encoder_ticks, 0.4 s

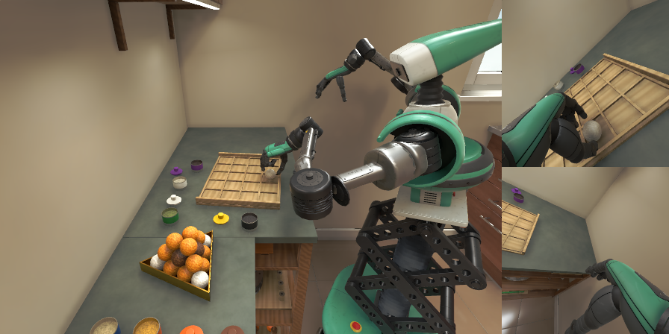R joints 121 70 -73 129 -93 95 -122, 420 -209 250, 0 0 -100, 100 0 0, 96, tips 15 -12 123, 21 106 124, 4 106 125, -13 107 122, -28 104 102. L joints 78 55 -72 130 35 -98 86, 495 172 50, 13 5 -99, -93 -34 -14, 28, tips 15 -17 124, 15 -76 125, 7 -43 74, -10 -40 66, -21 -39 60. Torso joints 205. Camera 70 963 544, 48 -74 -47, -84 -54 -1
3428,2843,1216,3513,993,3130,659,96,15,-12,123,21,106,124,4,106,125,-13,107,122,-28,104,102,2937,2669,1232,3523,2448,938,3030,28,15,-17,124,15,-76,125,7,-43,74,-10,-40,66,-21,-39,60,205

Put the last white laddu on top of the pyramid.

3429,2843,1216,3513,993,3130,659,96,15,-12,123,21,106,124,4,106,125,-13,107,122,-28,104,102,2921,2668,1221,3519,2425,952,3037,20,15,-21,124,15,-69,125,7,-43,75,-10,-40,65,-21,-39,60,205
